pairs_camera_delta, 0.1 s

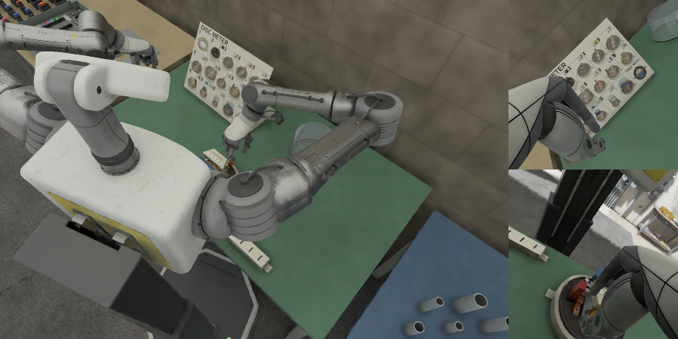R -52 -52 1059, -3 56 83, -78 50 -36, 19, tips 14 26 134, 17 75 135, 7 47 80, -11 43 71. L -377 -349 1125, 0 53 85, -86 44 -27, 2, tips 16 -37 134, 17 -63 136, 7 -47 80, -11 -43 71. Base. Camera 1044, 1 -54 -84

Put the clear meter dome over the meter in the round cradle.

R: position x=+53 y=+7 z=-6 rotation rx=-0.6 ry=+3.1 rz=+5.7 grip=-4 thumb thumb_x=+1 thumb_y=+2 thumb_z=+0 index index_x=+0 index_y=-4 index_z=+0 middle middle_x=+0 middle_y=+0 middle_z=-1 ring ring_x=+0 ring_y=-1 ring_z=+0 | L: position x=+49 y=+22 z=+12 rotation rx=+0.4 ry=+3.8 rz=+4.1 grip=-1 thumb thumb_x=+1 thumb_y=-2 thumb_z=+0 index index_x=+0 index_y=+4 index_z=+0 ring ring_x=+0 ring_y=+0 ring_z=+0 | base forward=+0 left=+0 turn_left=+0.0
